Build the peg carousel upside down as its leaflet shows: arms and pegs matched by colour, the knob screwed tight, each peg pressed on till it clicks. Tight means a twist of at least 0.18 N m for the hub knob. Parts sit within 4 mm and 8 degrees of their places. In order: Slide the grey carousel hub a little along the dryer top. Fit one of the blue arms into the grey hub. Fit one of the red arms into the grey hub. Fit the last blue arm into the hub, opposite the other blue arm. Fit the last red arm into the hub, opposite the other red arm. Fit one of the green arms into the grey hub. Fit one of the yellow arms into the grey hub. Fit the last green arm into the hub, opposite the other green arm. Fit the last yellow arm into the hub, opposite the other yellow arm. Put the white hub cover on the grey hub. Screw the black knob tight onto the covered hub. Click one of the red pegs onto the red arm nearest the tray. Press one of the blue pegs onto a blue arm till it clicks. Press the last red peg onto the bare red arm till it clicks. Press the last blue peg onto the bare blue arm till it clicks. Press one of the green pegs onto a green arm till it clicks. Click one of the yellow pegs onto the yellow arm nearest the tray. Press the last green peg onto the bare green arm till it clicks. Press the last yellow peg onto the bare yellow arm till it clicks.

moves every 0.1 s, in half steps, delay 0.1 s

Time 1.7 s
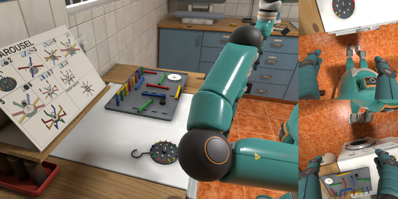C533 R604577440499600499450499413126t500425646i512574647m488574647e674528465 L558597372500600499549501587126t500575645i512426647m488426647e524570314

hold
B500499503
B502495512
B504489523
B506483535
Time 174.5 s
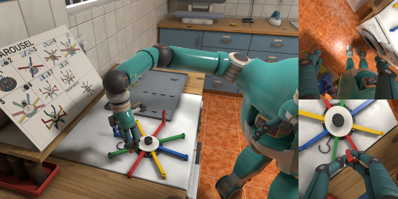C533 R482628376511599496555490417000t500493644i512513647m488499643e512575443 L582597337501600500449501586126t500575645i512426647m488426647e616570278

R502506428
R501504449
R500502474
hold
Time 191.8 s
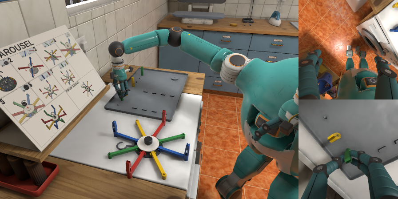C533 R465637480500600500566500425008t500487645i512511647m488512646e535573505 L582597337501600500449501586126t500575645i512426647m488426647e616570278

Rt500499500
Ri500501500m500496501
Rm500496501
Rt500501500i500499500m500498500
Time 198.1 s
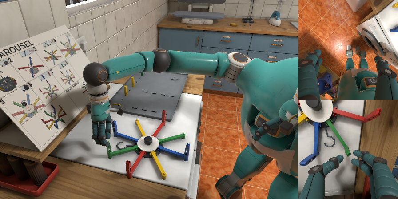C533 R462624386503599487480487403021t500480645i512520646m488516646e512578445 L582597337501600500449501586126t500575645i512426647m488426647e616570278

R504460599504480500500
R505486621504474500500m500501500
R506498626504470500500e518494603
R509504626504468500500e523490596
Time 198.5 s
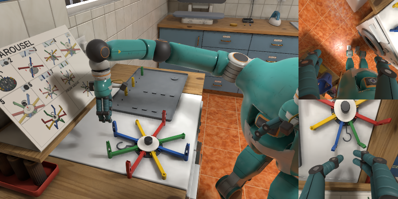C533 R463614405504599489494489401022t500480645i512520647m488519646e513574460 L582597337501600500449500586126t500575645i512426647m488426647e616570278

R508504623504466500500
R508504623503464502500
R507504625503464502500
R507504625505464503500
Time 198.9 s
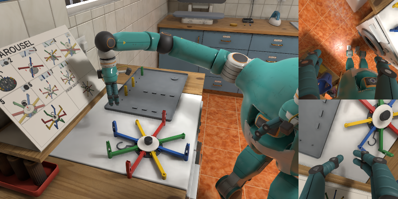C533 R465615432504600493520492402023t500480645i512520647m488519646e519572481 L582597337501600500449500586126t500575645i512426647m488426647e616570278

R507504625505462503500
R507504625503464502500
R507504625503466502500
R507506625503468502500
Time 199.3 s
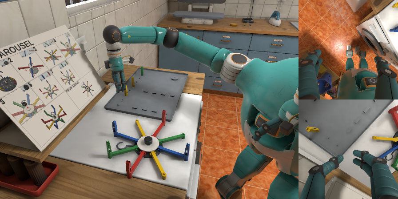C533 R467615460503600497546496411023t500480645i512520647m488519646e529571497 L582597337501600500449500586126t500575645i512426647m488426647e616570278

R508508620503470502500
R508524601501476503500
R505540579501482503500
R503548544502490501500
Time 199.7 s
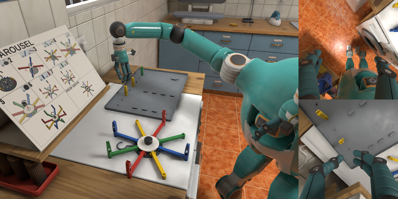C533 R469618486501600499564499423023t500480645i512520647m488519646e539569507 L582597337501600500449500586126t500575645i512426647m488426647e616570278

R501546517
R501530503
R500510500
hold
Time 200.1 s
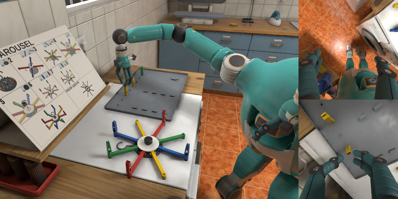C533 R469627492500600500567500426023t500480645i512520647m488519646e541569509 L582597337501600500449501586126t500575645i512426647m488426647e616570278

hold
hold
R501522498t500504500i500495500m500495500
R501544498
R499544497t500504500i500495500
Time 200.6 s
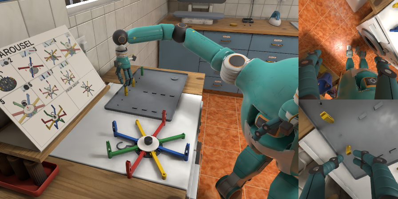C533 R469629492500600500567500426021t500480645i512519647m488519646e541570509 L582597337501600500449501586126t500575645i512426647m488426647e616570278

R499534497t500504500i500495500m500495500
R500522500t500504500i500495500m500495500
R500514500t500504500i500495500m500495500
R500506500t500504500i500495500m500495500
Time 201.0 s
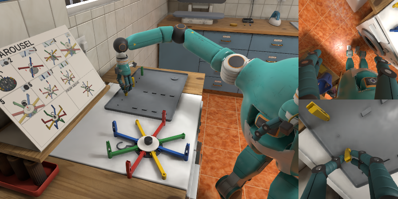C533 R469637492500600500567500426010t500486645i512513647m488512647e541570509 L582597337501600500449501586126t500575645i512426647m488426647e616570278

Rt500499500i500499500m500495500
Rm500495500
Rt500504498i500495498m500497499
Rt500515494i500488495m500492495
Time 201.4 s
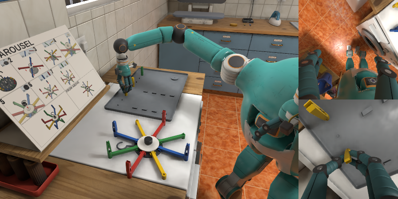C533 R469637492500600500567500426006t500486645i512511647m488507647e541571509 L582597337501600500449501586126t500575645i512426647m488426647e616570278

Rt500523489i500481491m500486492
Rt500523488i500479490m500486492
R500500500t500520489i500477489
Ri500476488
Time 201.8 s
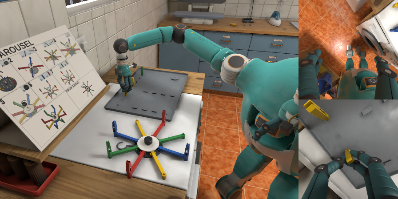C533 R469637492500600500567500426000t500492644i512511647m488499642e541571509 L582597337501600500449501586126t500575645i512426647m488426647e616570278

R500490500m500492496
R500480496500498500500
R509470470500494500500
R520468437501488498500
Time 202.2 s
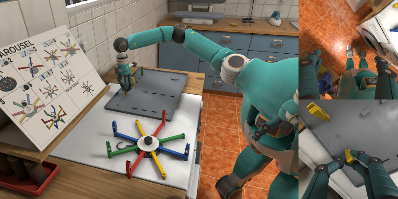C533 R470635492500600500568500426000t500492644i512511647m488498642e541570509 L582597337501600500449501586126t500575645i512426647m488426647e616570278

R531478409500476496500
R535490390498468492500
R535496383498462492500
R535498383498460492500e463506465
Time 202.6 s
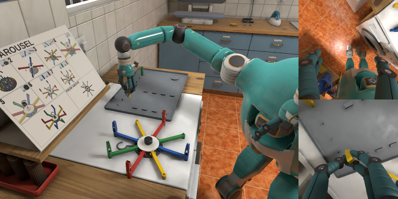C533 R476631473503600500579497439000t500492644i512511647m488498642e539570508 L582597337501600500449501586126t500575645i512426647m488426647e616570278

R538496382498458492500
R538494382498460492500
R535498395501466491500
R528498409501474494500t500518490i500475487
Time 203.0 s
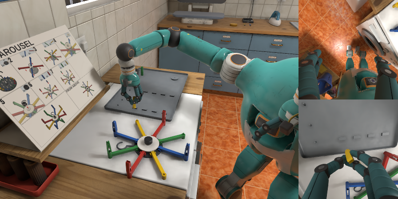C533 R484630447509600501594492466000t500492644i512511647m488498642e530572499 L582597337501600500449501586126t500575645i512426647m488426647e616570278

R521498428499482497500
R518498448499488497500
R510498473
R503500492
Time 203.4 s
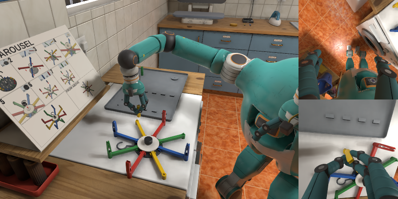C533 R489630430512599503597489480000t500492644i512511647m488498642e523574490 L582597337501600500449501586126t500575645i512426647m488426647e616570278

hold
hold
R500500500
hold
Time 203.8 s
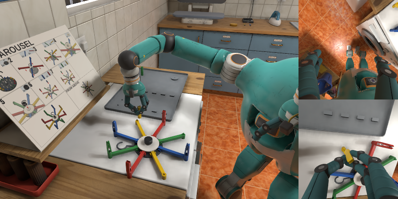C533 R489630429513599503597488481000t500492644i512511647m488498642e523575489 L582597337501600500449501586126t500575645i512426647m488426647e616570278

hold
R489506503500502500500
R479512503501502498500
R485514502503502499500
R496512500
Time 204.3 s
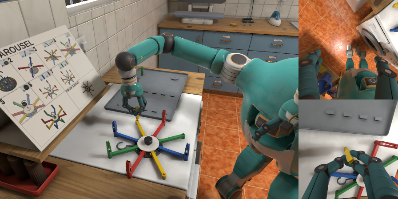C533 R486631430513599504597488480000t500492644i512511647m488498642e522575488 L582597337501600500449501586126t500575645i512426647m488426647e616570278

R500512500
R500514500
R500516500t500517491i500474486
R500520500
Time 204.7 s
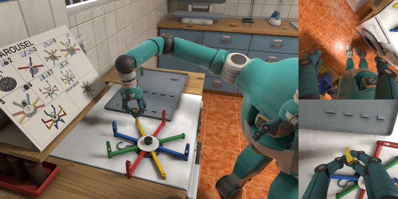C533 R486634430513599504597488479000t500492643i512511647m488498642e522576488 L582597337501600500449501586126t500575645i512426647m488426647e616570278

R499522502
R499520502
R500516500
hold
